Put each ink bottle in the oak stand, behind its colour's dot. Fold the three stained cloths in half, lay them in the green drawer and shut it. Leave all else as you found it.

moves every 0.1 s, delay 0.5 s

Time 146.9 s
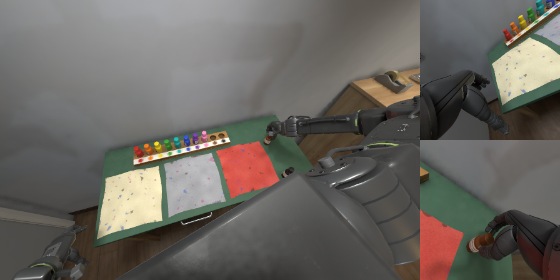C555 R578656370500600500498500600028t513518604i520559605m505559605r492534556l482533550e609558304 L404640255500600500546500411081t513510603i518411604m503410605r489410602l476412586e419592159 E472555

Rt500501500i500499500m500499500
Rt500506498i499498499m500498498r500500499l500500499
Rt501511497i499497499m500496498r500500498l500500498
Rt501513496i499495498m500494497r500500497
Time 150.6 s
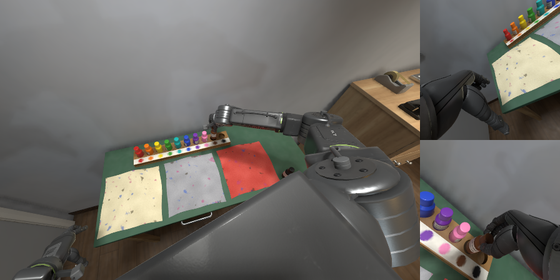C555 R506647375501600499473501596016t513523604i520552605m505552605r491535547l482535543e579586322 L404640255500600500546500411081t513510603i518411604m503410605r489410602l476412586e419592159 E472555

R500512500
R500512499
R500511499e497502500
R500508499
R501503499
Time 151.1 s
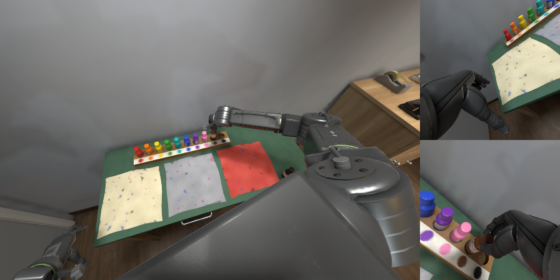C555 R505649375501600499473501596016t513523604i520552605m505552605r491535547l482535543e578587322 L404640255500600500546500411081t513510603i518411604m503410605r489410602l476412586e419592159 E472555

hold
hold
hold
hold
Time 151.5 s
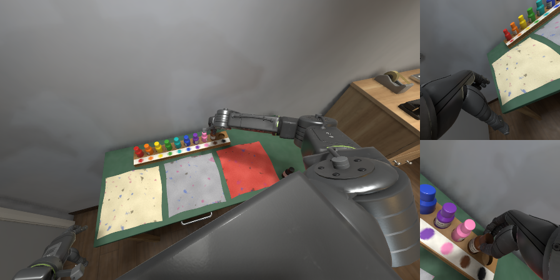C555 R505654375500600499473501596016t513523604i520552605m505552605r491535547l482535543e577588321 L404640255500600500546500411081t513510603i518411604m503410605r489410602l476412586e419592159 E472555

Rt500509498i499496499m500496499r500501500
Rt500503500i500499500m500499500
Rt500499500i500501500m500501500r500499500
Rt500499500i500501500r500499500
Rt500498500i500502500m500502500
Rt500498500i500502500m500502500
Rt500495500i500507500m500507500r500500501l500499501
Rt500494500i500509500m500509500r500500503
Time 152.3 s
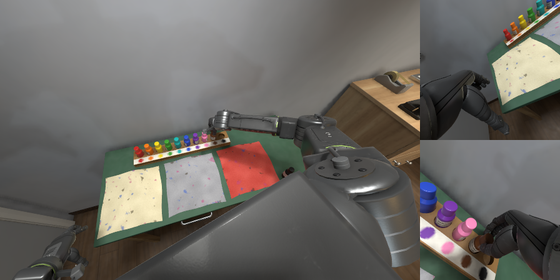C555 R505654375501600500473501596018t513522605i520553605m505553605r492535547l482535543e577588321 L404640255500600500546500411081t513510603i518411604m503410605r489410602l476412586e419592159 E472555

Rt500496500r500501504l500498504
Rr500499505l500499503
Rr500500503l501498503
Rr500500503l501499502
Rr500500502l501499502
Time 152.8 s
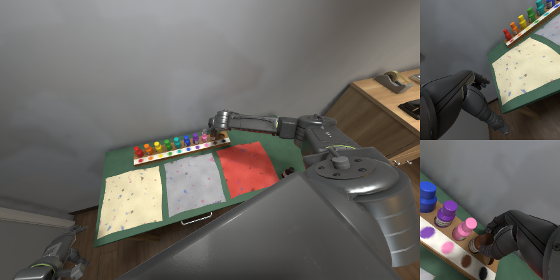C555 R505654375501600500473501596030t513517605i520560605m505560605r492534548l482534544e577588321 L404640255500600500546500411081t513510603i518411604m503410605r489410602l476412586e419592159 E472555

Ri499500500
Rr500500501l500500501
Rr500500501
hold
Rl500501501
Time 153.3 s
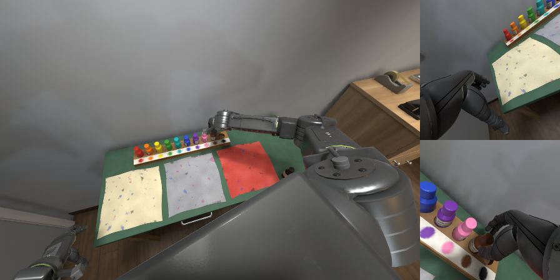C555 R505654375501600500473501596035t513515605i520563605m505563605r492534554l482532549e577588321 L404640255500600500546500411081t513510603i518411604m503410605r489410602l476412586e419592159 E472555

R500498499
R500491499
R501482499t500498500i500501500m500502500
R504471497
R509465494500501500500i500502500
R523469486500505500500
R536478478500509500500
R547489470500512500500
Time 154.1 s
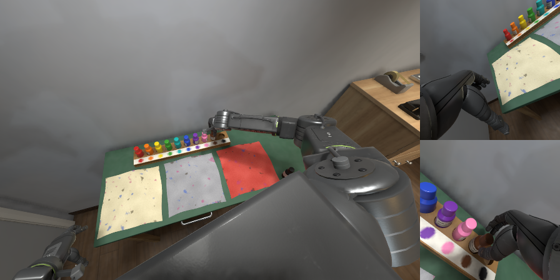C555 R505653375501600500473501596035t513515605i520563605m505563605r492534555l482533550e578587322 L404640255500600500546500411081t513510603i518411604m503410605r489410602l476412586e419592159 E472555

R553495467500513500500
R556499466500513500500
R556500465499513500500
R556500465499513500500
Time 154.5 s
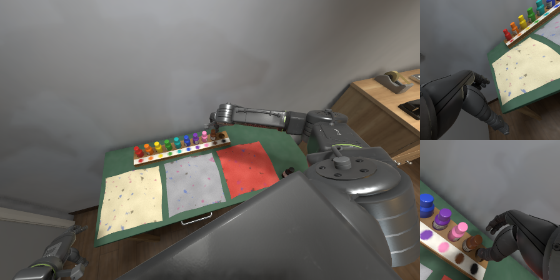C555 R510642372500600500476500597039t512514605i520565605m505565605r492534555l482533550e586581320 L404640255500600500546500411081t513510603i518411604m503410605r489410602l476412586e419592159 E472555

R556500465499513500500
R556500465500513500500
R557500464499513499500
R556500464499513499500
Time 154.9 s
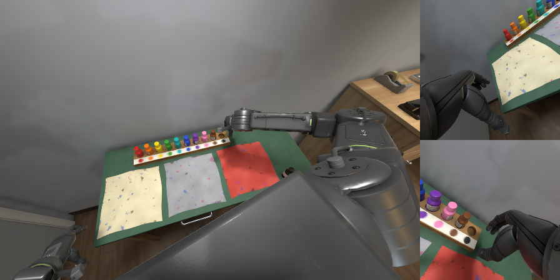C555 R528640362500600501491499600039t512514605i520565605m505565605r492534555l482533550e600572312 L404640255500600500546500411081t513510603i518411604m503410605r489410602l476412586e419592159 E472555

R556499465499514499500
R556500465500514500500e509457482
R556500465500514500500t500499500
R555501466500513500500
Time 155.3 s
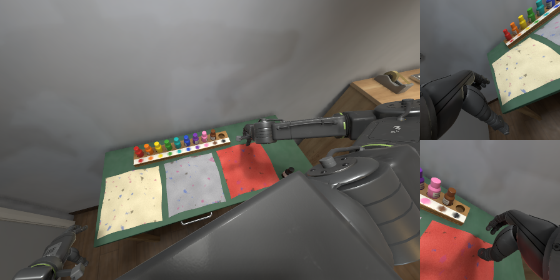C555 R547640349500600500507500600039t512514605i520565605m505565605r492534555l482533550e609556304 L404640255500600500546500411081t513510603i518411604m503410605r489410602l476412586e419592159 E472555

R552502467499513499500
R545506472499512499500
R536509478499510499500
R526515484
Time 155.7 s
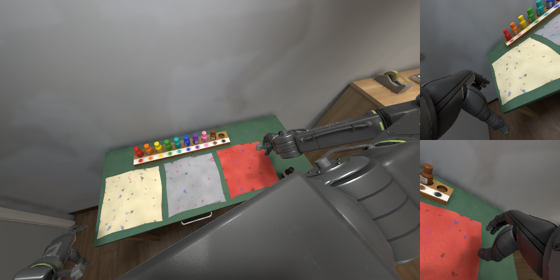C555 R566640337500600500523500597039t512513605i520565605m505565605r492534555l482533550e612541298 L404640255500600500546500411081t513510603i518411604m503410605r489410602l476412586e419592159 E472555

R518520489500503500500t500501500
R510525493
R504526497
R501525498
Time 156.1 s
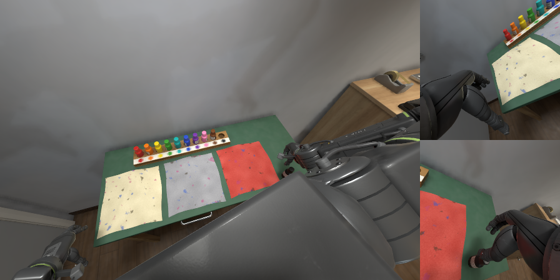C555 R584641327500600500537500593040t512513605i520565605m505565605r492534555l482533550e613533295 L404640255500600500546500411081t513510603i518411604m503410605r489410602l476412586e419592159 E472555

R500522499
R499514499
hold
R499501500
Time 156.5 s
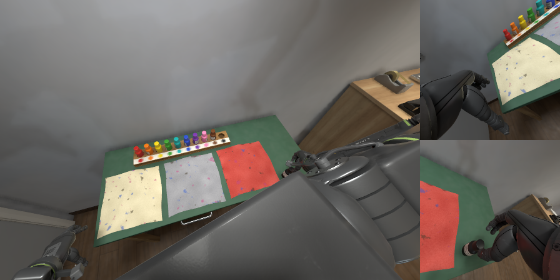C555 R590648323500600500541500591039t512513605i520565605m505565605r492534555l482533550e613539297 L404640255500600500546500411081t513510603i518411604m503410605r489410602l476412586e419592159 E472555

hold
hold
hold
hold
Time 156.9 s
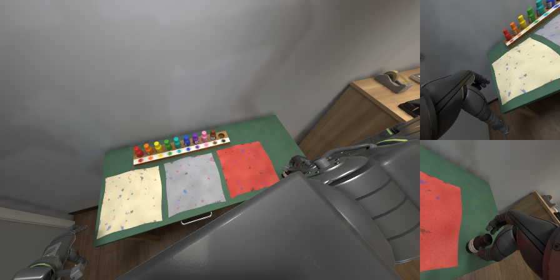C555 R590655322500600500541500591039t512513605i520565605m505565605r492534555l482533550e613545298 L404640255500600500546500411081t513510603i518411604m503410605r489410602l476412586e418592159 E472555

R500500500
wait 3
R501500499t500501500m500499500
Rt500506499i500497499m500497499r500500499l500500499
R502500500t500502500i500498500m500498500r500499500l501500500
R501500500t500504500i500496500m500495500l500500501
Rt500503500i500496500r500500501l500500501
Rt500504500i500496500m500495500
Rt500504500i500496500m500495500
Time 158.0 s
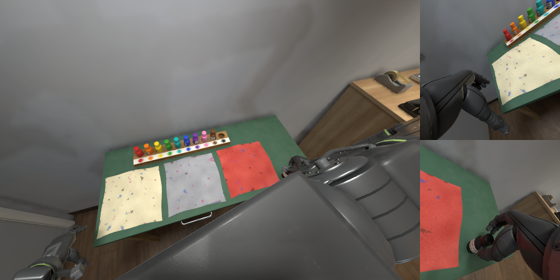C555 R590656323500600500541500591038t512514605i520565605m505565605r492534555l482533550e613545298 L404640255500600500546500411081t513510603i518411604m503410605r489410602l476412586e419592159 E472555

Ri500496500m500495500
Rt500504500i500496500m500495500
Rt500504500i500496500m500495500
Rt500504500i500496500m500495500
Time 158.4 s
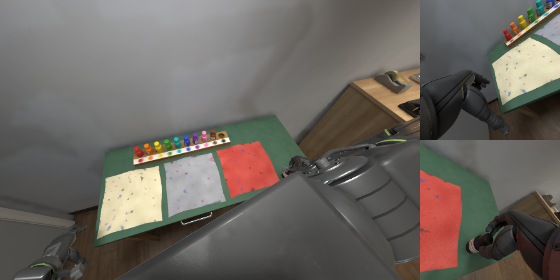C555 R591656323500600500541500591028t513519604i520560605m505560605r492534556l482533550e613545298 L404640255500600500546500411081t513510603i518411604m503410605r489410602l476412586e419592159 E472555

Rt500499500i500496500m501500500
Rt500503499i500499500m500498499
Rt501509498i500498499m500496498r500500498l500500499
Rt501513497i500497499m500495498l501500498
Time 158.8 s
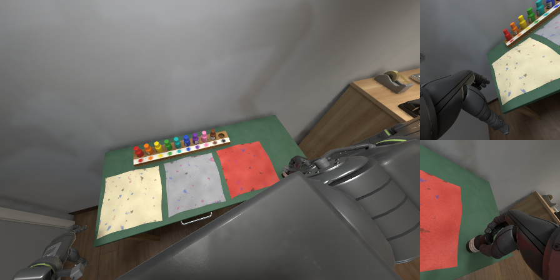C555 R591656323500600500541500591019t513523604i520556605m505554605r492534556l482533550e613545298 L404640255500600500546500411081t513510603i518411604m503410605r489410602l476412586e419592159 E472555

Rt501509498r500500497
Ri499496499l501500498
Rr500500498l500500498
Rt500509498m499495498r500500498l500500498
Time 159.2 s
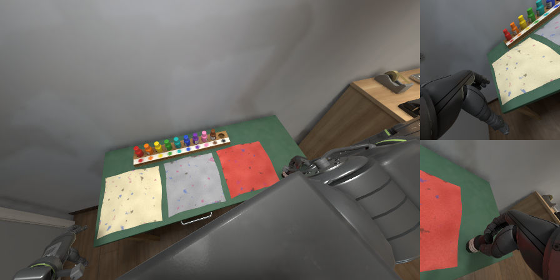C555 R591656323500600500541500591018t513522605i520554605m505553606r492534556l482533550e613545298 L404640255500600500546500411081t513510603i518411604m503410605r489410602l476412586e419592159 E472555

hold
Rr500500498l500500498
R500498500r500500498
R499490500r500500498l500501498
